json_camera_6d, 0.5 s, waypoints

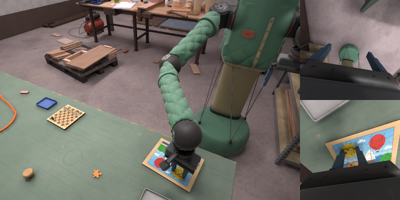R 108 264 653, 0 77 64, -79 -39 47, 34. L 526 -55 702, 0 77 63, -89 -29 35, 110. Camera 637, 0 -77 -63
{"right": {"position": [0.108, 0.264, 0.653], "rotation": [-0.607, 0.504, -0.614, -0.795, -0.387, 0.468], "gripper": 0.034}, "left": {"position": [0.526, -0.055, 0.702], "rotation": [-0.452, 0.567, -0.689, -0.892, -0.286, 0.350], "gripper": 0.110}}

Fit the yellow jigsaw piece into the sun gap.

{"right": {"position": [0.106, 0.262, 0.652], "rotation": [-0.608, 0.504, -0.613, -0.794, -0.389, 0.467], "gripper": 0.049}, "left": {"position": [0.526, -0.055, 0.702], "rotation": [-0.453, 0.566, -0.689, -0.892, -0.285, 0.351], "gripper": 0.110}}
